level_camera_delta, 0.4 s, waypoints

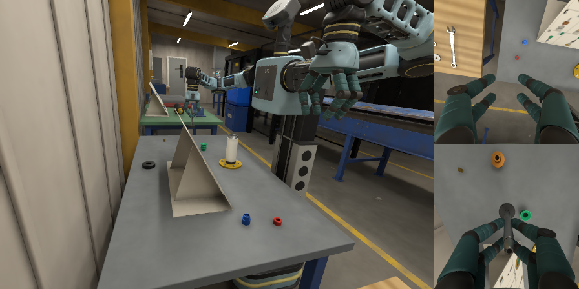R -131 195 1101, -1 100 1, 99 1 16, 7, tips 19 -10 131, 19 13 131, -19 5 130, -19 -6 130. L 234 50 428, 0 100 0, -43 0 90, 36, tips 19 26 131, 19 -26 131, -19 -26 131, -19 26 131. Base. Camera 401, 2 31 95, 100 -6 0

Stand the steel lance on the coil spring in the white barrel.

R626457392501451498493t500509496i500486494m500489494r500510495 L500500500500500500499i500500500m500499500r500499500 B500500500
